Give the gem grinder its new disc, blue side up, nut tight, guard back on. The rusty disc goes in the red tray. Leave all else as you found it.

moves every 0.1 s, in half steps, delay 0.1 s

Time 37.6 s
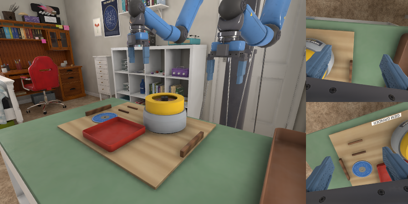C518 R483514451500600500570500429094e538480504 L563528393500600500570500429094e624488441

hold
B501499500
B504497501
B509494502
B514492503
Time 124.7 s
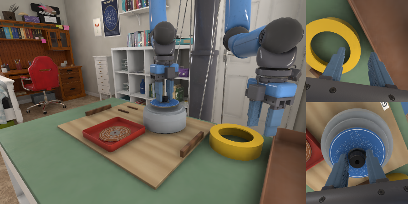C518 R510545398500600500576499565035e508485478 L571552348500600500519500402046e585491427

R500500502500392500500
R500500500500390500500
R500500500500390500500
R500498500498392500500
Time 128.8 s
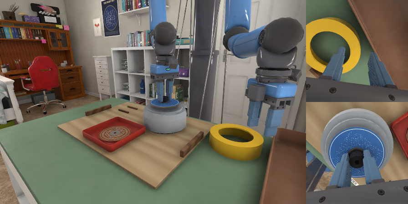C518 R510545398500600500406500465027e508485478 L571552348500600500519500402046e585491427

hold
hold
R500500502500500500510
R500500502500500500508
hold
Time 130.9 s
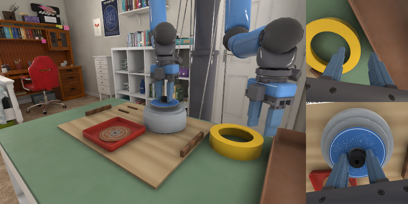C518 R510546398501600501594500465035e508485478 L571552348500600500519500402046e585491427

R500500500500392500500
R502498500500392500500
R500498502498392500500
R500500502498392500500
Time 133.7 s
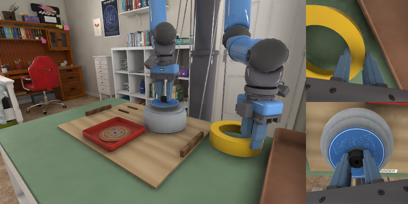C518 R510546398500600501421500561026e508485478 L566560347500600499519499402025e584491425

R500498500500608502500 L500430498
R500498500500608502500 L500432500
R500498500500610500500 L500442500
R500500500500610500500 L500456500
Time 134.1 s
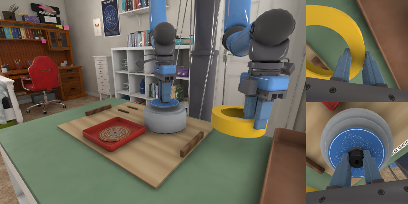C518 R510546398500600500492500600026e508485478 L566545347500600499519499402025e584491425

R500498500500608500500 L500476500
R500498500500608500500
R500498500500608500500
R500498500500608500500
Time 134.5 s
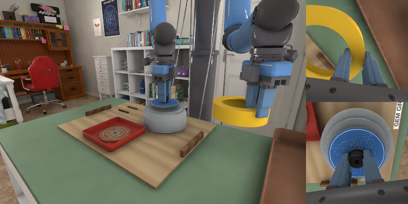C518 R510546398500600500560500580026e508485478 L566541347500600499519499402025e583491424

R500498500502608500500
R500498500502608500500
R500498500500610500500
R500498500500608500500
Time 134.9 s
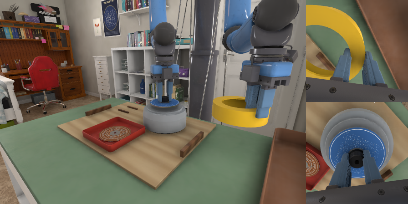C518 R510546398500600500600500499026e508485478 L566541347500600499519499402025e583491424

R500498500500608500500
R500498500500608500500
R500498500500610500500
R500498500500610500500
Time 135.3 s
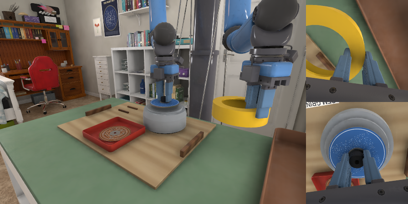C518 R510546398501600500567500426026e508485478 L566541347500600499519499402025e583491424

R500498500502608500500
R500498500502608500500
R500498500500608500500
R500498500502610500500
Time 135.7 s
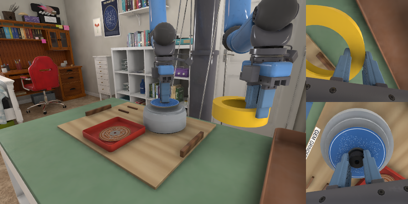C518 R510546398501600500492500400027e508485478 L566541347500600499519499402025e583491424

R500500500502612500500
R500500500500604502500
R500500500500564502500
R500500500500524500500
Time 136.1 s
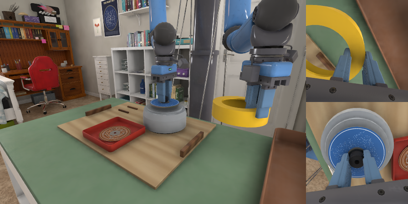C518 R510546398500600500425500433027e508485478 L566541347500600499519499402025e583491424

hold
hold
R500500502500548500500
R500500502500588500500
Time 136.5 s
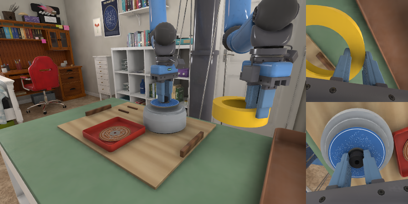C518 R510546398500600500420500440027e508485478 L566541347500600499519499402025e583491424

R500500502500564500500
R500500500500524500500
hold
hold
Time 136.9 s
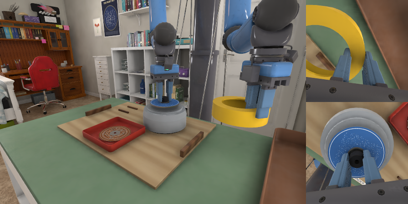C518 R510546398500600500403500475026e508485478 L566541347500600499519499402025e583491424

R500500500500500500524
hold
hold
hold
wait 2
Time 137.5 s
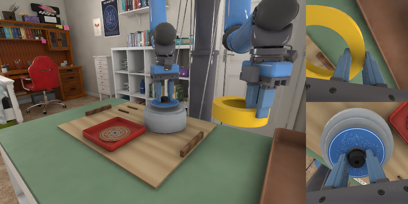C518 R510546398500600500403500475049e508485478 L566541347500600499519499402025e583491424

R500494502
R493472505
R482454513500502500500
R454464533500506500500
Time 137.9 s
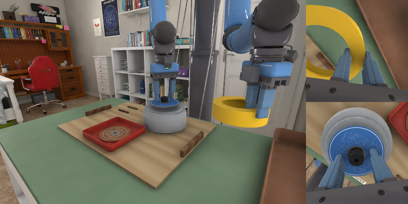C518 R510543399500600500403500475050e508485479 L566541347500600499519499402025e583491424

R425486551500508500500 L495496503
R414498561500510500500 L477488519
R411500563502510500500 L456478536502500500500
R411500563502510500500 L438472547
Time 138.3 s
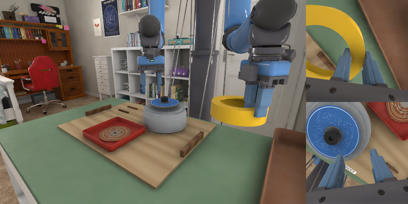C518 R495538408500600500402500480050e504489488 L564540348500600499519499402025e583491425

R414500561500512500500 L425472555
R414500561500512500500 L420480560
R416498560502510502500 L419486562502500500500
R430498550502508502500 L417494562
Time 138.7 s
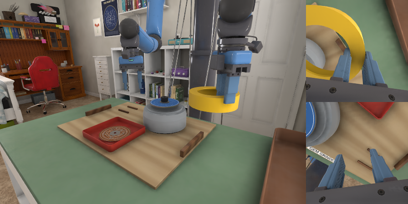C518 R475538422501600500401501489050e500491497 L548534359500600500519500402025e581492430

R448500536500506500500 L416498562
R471500520 L416500562
L418500560
R500500500502500502500 L420502556
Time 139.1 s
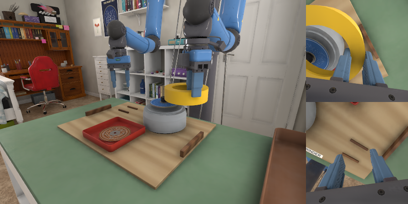C518 R463538430501600500400501493050e499492500 L526534375500600500520500402025e577492434

R502500498 L429506554
L454528535
L479548515
L495544503
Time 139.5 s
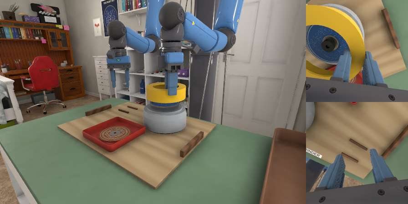C518 R463538430500600500400500493050e499492500 L514538384500600500519500402025e574492434

L500532500
L502526500
L502520500
L500510500
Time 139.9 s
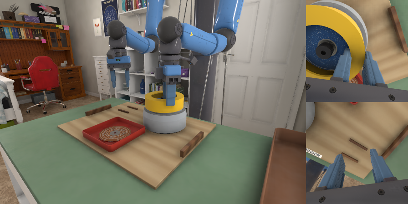C518 R464538429500600500400500493050e499492500 L513546384500600500520500402025e575492435

L500502500
hold
hold
L500502500500500500521
hold
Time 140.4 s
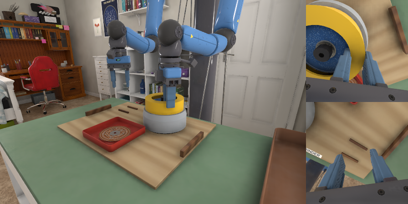C518 R464538430500600500400500493050e499492500 L513546384500600500519500402025e575492435

hold
hold
hold
L500500500
hold
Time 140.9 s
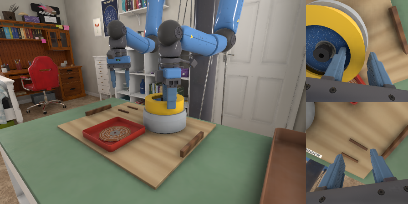C518 R463538429500600500400500493050e499492500 L513547384500600500519500402046e575492435

hold
L500486500
L500462500
L509448491500500500524
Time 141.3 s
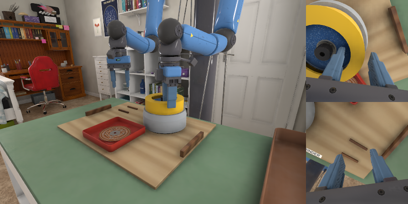C518 R464538429500600500400500493050e499492500 L513543384500600500519500402046e574492435

L530446476
L549458459
L563480447
L561494449
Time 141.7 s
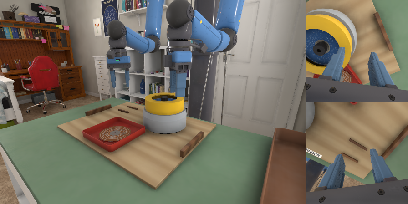C518 R463538430500600500400500493050e499492500 L523534376500600500520500402059e576492433

L549498459
L533498473
hold
hold
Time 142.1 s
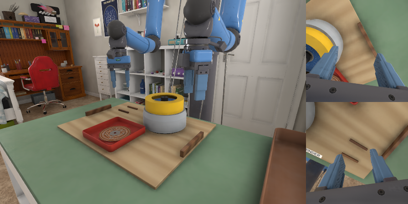C518 R464538429500600500400500493050e499492500 L531534369500600500520500402070e578492432

hold
L500500500
hold
hold
hold
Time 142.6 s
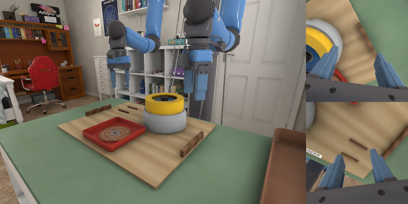C518 R463538429500600500400500493050e499492500 L531534369500600500519500402070e578492432

hold
hold
hold
hold
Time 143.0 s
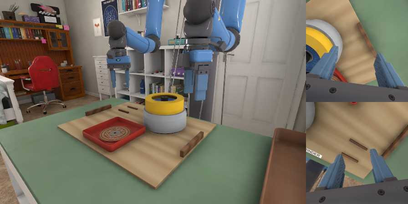C518 R463538429500600500400500493050e499492500 L531534369500600500520500402070e578492432

hold
hold
hold
hold
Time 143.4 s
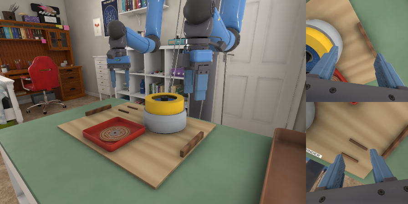C518 R463538429500600500400500493050e499492500 L531534369500600500520500402070e578492432

done
